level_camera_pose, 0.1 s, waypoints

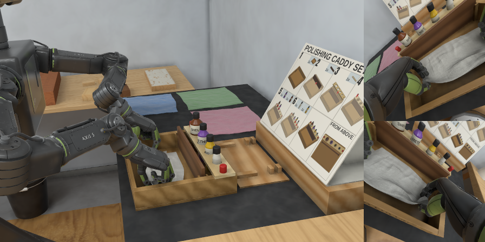R -98 559 893, -1 100 5, 97 0 24, 19, tips 15 30 124, 23 64 125, 6 64 125, -10 40 66, -21 39 60. L -142 556 1094, 1 100 -5, -97 0 -22, 18, tips 15 -30 125, 24 -64 125, 7 -63 125, -10 -40 66, -21 -39 60. Base. Camera 591, -2 39 92, 100 5 0
R476640473499600505597500524019t500500500i500500500m500500500r500500500l500500500 L465639524501600495403500478018t500500500i500500500m500500500r500500500l500500500 B500500500

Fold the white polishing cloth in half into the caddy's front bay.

R474640473497600506597501524018t500501500i500499500r500499499 L463639523501600495403500477019t500501500i500501500m500501500r500500499l500499500 B500499500
